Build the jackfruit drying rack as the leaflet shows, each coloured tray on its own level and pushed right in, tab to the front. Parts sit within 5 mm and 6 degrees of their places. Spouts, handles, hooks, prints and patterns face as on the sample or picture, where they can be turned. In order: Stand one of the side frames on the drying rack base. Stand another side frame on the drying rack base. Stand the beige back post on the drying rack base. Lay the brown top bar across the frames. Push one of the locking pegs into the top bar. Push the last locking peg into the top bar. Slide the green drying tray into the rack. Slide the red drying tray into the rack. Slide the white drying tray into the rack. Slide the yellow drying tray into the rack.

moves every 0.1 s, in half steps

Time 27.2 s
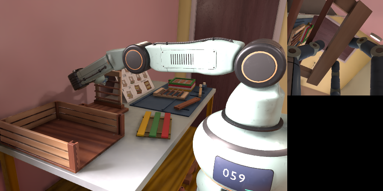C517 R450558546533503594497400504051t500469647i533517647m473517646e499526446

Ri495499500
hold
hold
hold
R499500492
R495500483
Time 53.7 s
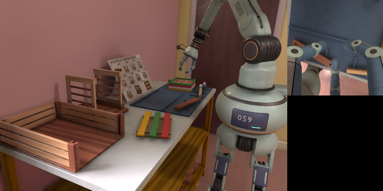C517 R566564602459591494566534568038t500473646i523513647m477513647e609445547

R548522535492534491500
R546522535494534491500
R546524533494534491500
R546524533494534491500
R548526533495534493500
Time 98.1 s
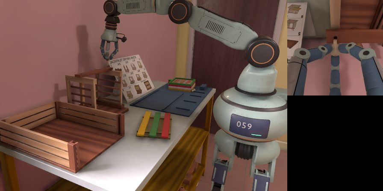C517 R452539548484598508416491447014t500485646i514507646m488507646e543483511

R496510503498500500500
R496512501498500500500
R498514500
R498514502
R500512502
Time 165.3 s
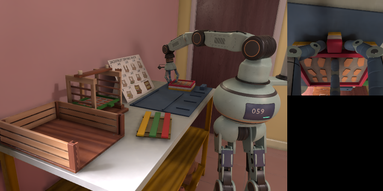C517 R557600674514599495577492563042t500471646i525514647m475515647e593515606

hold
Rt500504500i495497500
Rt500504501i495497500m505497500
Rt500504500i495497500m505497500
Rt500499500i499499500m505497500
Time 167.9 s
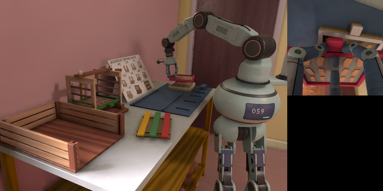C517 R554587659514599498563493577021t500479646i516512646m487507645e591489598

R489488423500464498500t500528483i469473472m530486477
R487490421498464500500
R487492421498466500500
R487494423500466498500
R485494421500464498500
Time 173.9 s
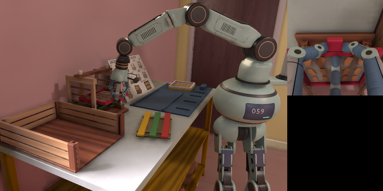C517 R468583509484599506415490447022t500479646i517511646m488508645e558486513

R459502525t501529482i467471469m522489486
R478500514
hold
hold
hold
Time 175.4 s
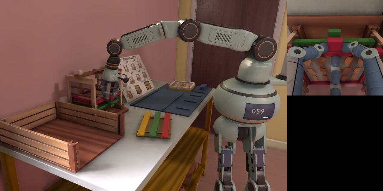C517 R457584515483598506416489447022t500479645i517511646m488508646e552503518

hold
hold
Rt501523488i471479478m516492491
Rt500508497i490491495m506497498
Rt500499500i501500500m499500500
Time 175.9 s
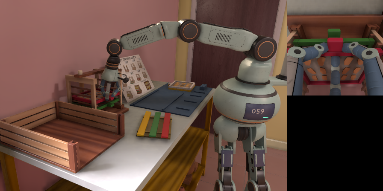C517 R457584515483598506416489447023t500478646i518512647m487508646e552503518

Rt500497500i503501500m498501500
Rt500495500i504502500m496502500
Rt500493500i506502499m489506499
Rt500493500i506502499m490505500
Rt500499501i504501500
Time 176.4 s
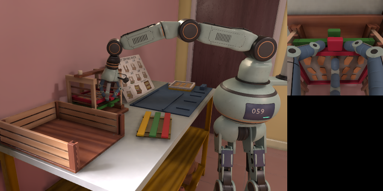C517 R457584515483598507416489447041t500469646i524514646m477513646e552503518

Ri501500501
R500498500
Rt500501500i499500500
hold
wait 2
R502494500
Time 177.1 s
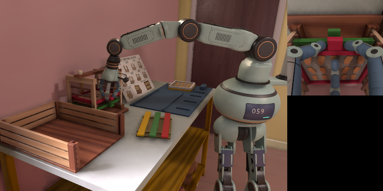C517 R457583515483598507416489447041t500472647i524515647m476514646e552503518

R508488497
R515484492
R525486490
R537490492500504500500
R548494496500510502500t500499500i501500500
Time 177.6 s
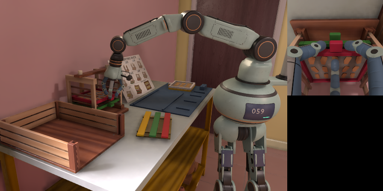C517 R462580513482598507415488448041t500472647i524515647m476514646e556492516

R560496508499518504500
R566500522499526504500
R565502536499530504500
R560502547497534505500
R556500556497536505500
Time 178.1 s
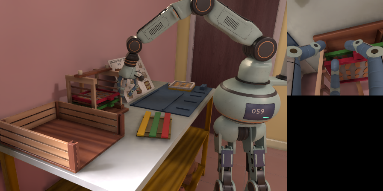C517 R479580520479597509406483470042t500471647i525515647m475514646e565472518

R550500559497538507500
R548502559497538507500
R544502560497536505500
R543502564495536505500
R541500566495536507500
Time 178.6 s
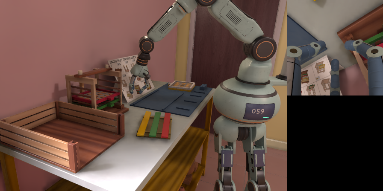C517 R492580537477597513403476505042t500471647i525515647m475514646e571463524

R541500564495536505500
R539500565495536505500
R537502565495536505500
R537500567495536505500
R538500569493536505500
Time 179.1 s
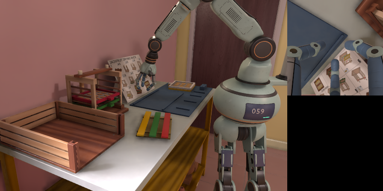C517 R502581555477596515412473539042t500471647i525515647m475514646e576458533

R535500567493536505500
R536502569492536503500
R536502569492536503500
R536502571492536503500
R534502569492536503500
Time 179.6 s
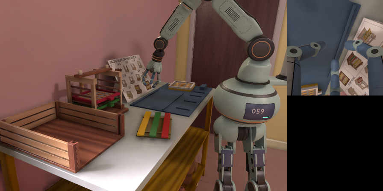C517 R512581574478596515431473568042t500471647i525515647m475514646e579455543

R534502571492536501500
R534502569492536501500
R534502569492534501500
R534502571492536501500
R532502572492536501500
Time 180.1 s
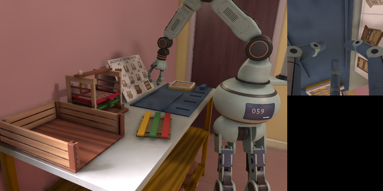C517 R522582593481597514459479589042t500471647i525515647m475514646e583456555

R530502572494536499500
R532504572492536499500
R532504572492536499500
R532504572491536497500
R530504572493534497500
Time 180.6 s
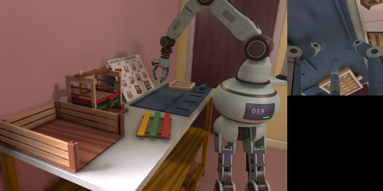C517 R530582613486598512491487599042t500471647i525515647m475514646e586459567

R530504574493534497500
R530504572493536497500
R528506572493536495500
R528506572493534495500
R528506570493534495500
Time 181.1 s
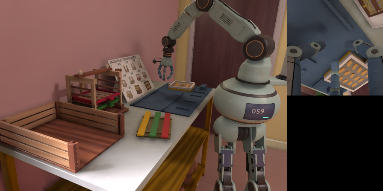C517 R539584633493599508523494597042t500471647i525515647m475514646e589466579

R528508570495534493500
R528508570494534491500
R530510572494534491500
R528512572494534491500
R528512572496534490500
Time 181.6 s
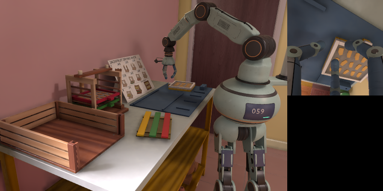C517 R547586652502600502553497585042t500471647i525515647m475514646e591479592

R526514573496534490500
R526520571496532488500
R525524565498528488500
R526526559498524490500
R521526543499518494500
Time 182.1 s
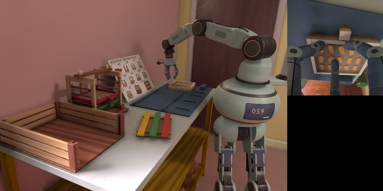C517 R555592670512599496574494567042t500471647i525515647m475514646e593502604

R515522530501510496500
R507512515502504498500
hold
hold
R500498500500500500500
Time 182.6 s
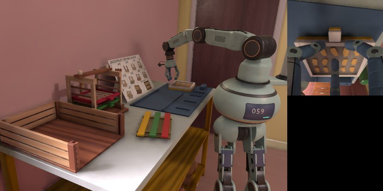C517 R557595674514599495577492563042t500471647i525515647m475514646e594510606

R500500500
hold
hold
R500506500
R500514500
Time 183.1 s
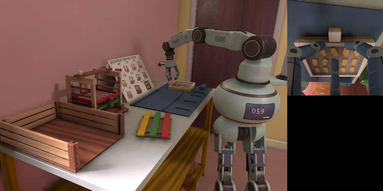C517 R557595674514599495577492563042t500471647i525515647m475514646e594511606

R498522500
R498528500
R500528500
R500526500
R500522500
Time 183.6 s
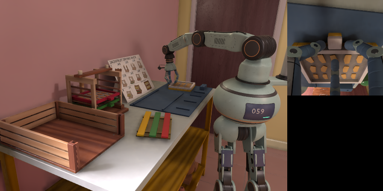C517 R557602674514599495577492563042t500471647i525515647m475514646e593516607

R500516500
hold
R500502500
Rt500505500i495497500m503498501
hold
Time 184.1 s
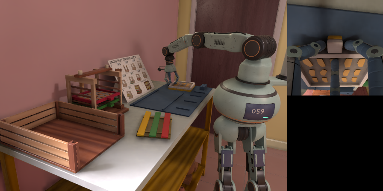C517 R557604674514599495577492563041t500472647i525514647m476514646e593518607

Rt500505500m504498500
Rt500505500i495497500m505497500
Rt500501500i495497500m505497500
Ri499500500m505497500
Ri500500499m506497499
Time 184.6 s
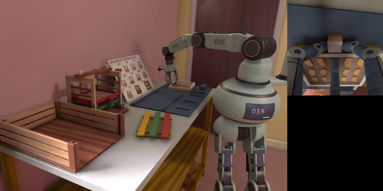C517 R557604674514599495577492563032t500475647i520512648m480511647e593518607

Rm506497499
Rm506497499
hold
Rt500502500m501500500
Rt500513495i485491493m513492493
Rt500523488i473484483m526485482
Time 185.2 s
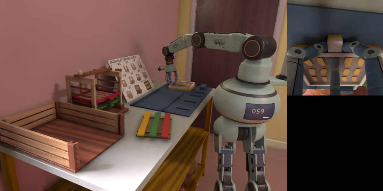C517 R557604674514599495577492563025t500477647i519512646m485509646e593518607

Rt500530482i465479473m534480472
Rt500529483i467479474m532482474
R500494500t500527484i468479475m530482476
R500484500i468478475m529483477
R500472500
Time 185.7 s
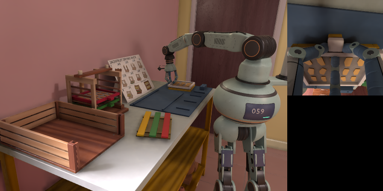C517 R557602674514599495577492563021t500479645i517512645m488507645e593516607

R500464500
R500464500
R500470500
R500486500
R500494500
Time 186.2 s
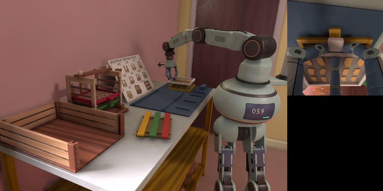C517 R557595674514599495577492563021t500479645i517512645m488507645e594511606

hold
Ri469477475m529484477
R500500498
R498494486500496500500
R495490468500492500500
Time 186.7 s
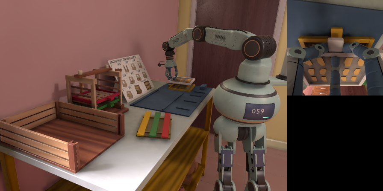C517 R556594672513599496576492564021t500479645i518512645m488507645e593508606

R494486448500484500500
R493484434500476498500
R492482426498470498500i469476474
R491486422498466500500
R491488420500466500500
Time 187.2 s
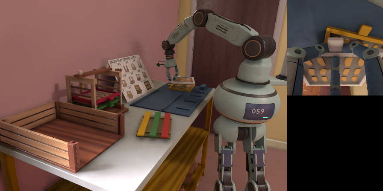C517 R554591653514599499557492582021t500479645i518512645m488507645e590486596

R489488421500466500500
R487490421498464500500
R487490421498464500500
R487490423498464498500
R487490421500464498500
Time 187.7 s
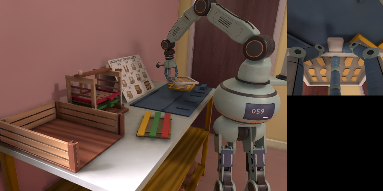C517 R551588632514599504526492596021t500479645i518512645m488507644e587471582

R485492419500464500500
R485490419498462500500
R487490423498464500500i469475474m528485478
R487492423500464500500
R485492423500464498500
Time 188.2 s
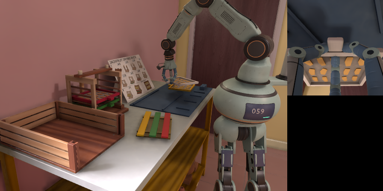C517 R547586611511599509492492599021t500479645i518511645m488507644e585461569

R483492422498464498500
R485492423498464500500
R485492423500464500500
R485492423500464500500
R483492422500464500500
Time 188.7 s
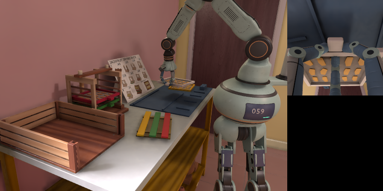C517 R542584589508599513459492591021t500479645i518511645m489507644e584455555

R483492422498464500500
R484492424498464500500
R484494424500464500500t501527484m527485479
R484494426500466500500
R482492426500466500500
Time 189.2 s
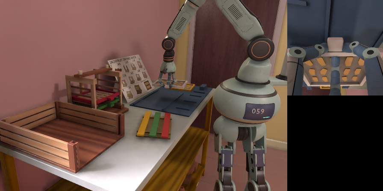C517 R537582568503599515431491572021t500479645i518511645m488507644e584451542

R482492426500464500500
R482492424500464500500
R482494424498464500500
R480494424498464500500
R479492422500464500500t501527484m527486480
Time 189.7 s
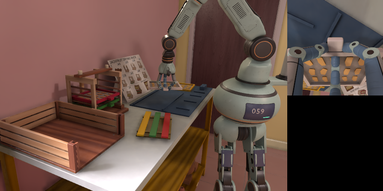C517 R532580547498599515411491544021t500479645i518511645m488507644e585449529

R480492424500464500500
R478492425500464500500
R476492425500462500500
R476494425500462500500
R476494427500464500500t501528484m526486481
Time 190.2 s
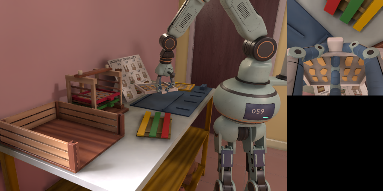C517 R525578526493599514401491510021t500479645i518511645m489508645e585449519

R476492427500466500500
R474492429498464500500
R472492428498464500500
R470494430500464500500
R466494429500464502500
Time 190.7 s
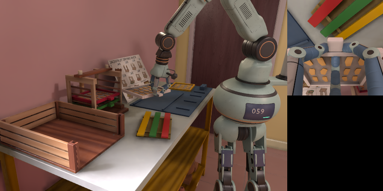C517 R518576507489599511403492477021t500479645i518511645m489508645e584451510

R462492431500464502500t501527484i469474473
R459492438500466500500
R455492451500470500500
R451492461500474500500t501527485m525486482
R453492473498482502500
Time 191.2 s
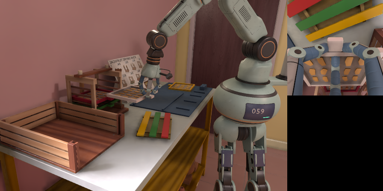C517 R505574492486599508413492450021t500479645i518511645m489508645e580457504

R463494484498488502500
R479496493
hold
hold
hold
R494500503
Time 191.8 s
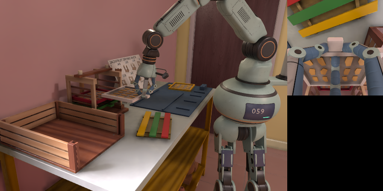C517 R502573491485599507415491447021t500479645i518511645m489507645e578459504

R487500506t501527484m524486483
R477500510502500500500
R468500515
R459502521
R450500526500502502500
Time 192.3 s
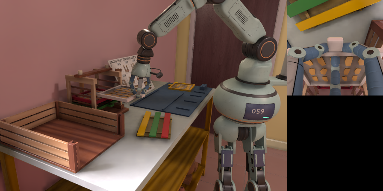C517 R494573494485599507415491447021t500479645i518511645m488507645e574463505

R440500532
R433500537
R431502540
R431502540t501527485m523487484
R429502538t501527485
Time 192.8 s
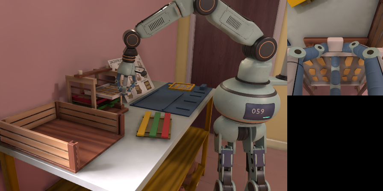C517 R477574504485599508415492448021t500479645i518511645m488507645e564475511

R433502535t501527484
R446500531t501527484
R461500523t501527484
R480500511t501527484
Rt501527484
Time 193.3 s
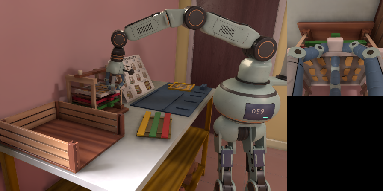C517 R464574512485599508415491448021t500479645i518511645m488507645e557489515

Rt501527484i469474472
Rt501527484
R498500500t501527485m522487485
R496500501t501527484
R492500503t501527484
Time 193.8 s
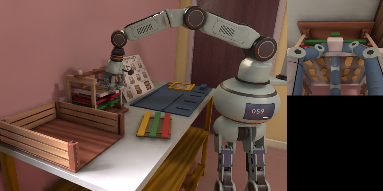C517 R464574512485599508415491448021t500479645i518511645m488507645e557489515

R489500506t501527484
R485502507498498500500t501527484
R481502507t501527484m522488485
R479502509t501527484
R481502509t501527484
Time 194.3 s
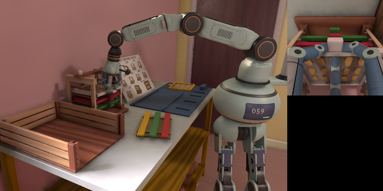C517 R460574513485599507416491447021t500479645i518511645m488507645e554496517

R483504509t501527484
R487502508t501527484i469473472
R493502505t501527484
R496500503t501527484
Rt502527484m521488486
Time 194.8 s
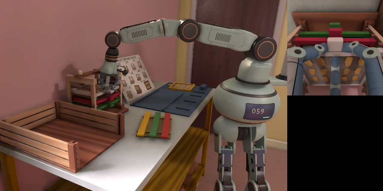C517 R457575515485599507416491447021t500479645i518511645m488507645e552503518

Rt502527484
Rt502527484
R500500500t501521489i474482481m516491490
Rt500508497i491492495m506497497
Rt500499500i501500500m499500500
Rt500497500i503501500m498501500
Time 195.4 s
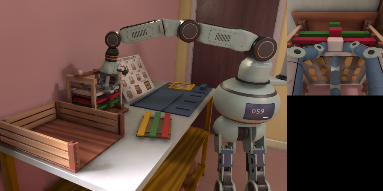C517 R457575515485599507416491447025t500477646i520512646m487508645e552503518

Rt500495500i504502500m496502500
Rt500494500i505502500m489506500
Rt500494500i505502500m490506501
Rt500499500i502501500
Ri501500501
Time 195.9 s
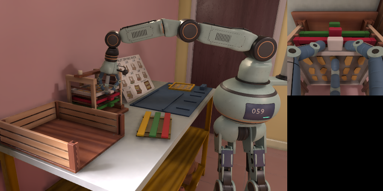C517 R457575515485599507416490447041t500471646i525515646m476514646e552503518

Rt500501501
R500498500
hold
hold
hold
R504494497
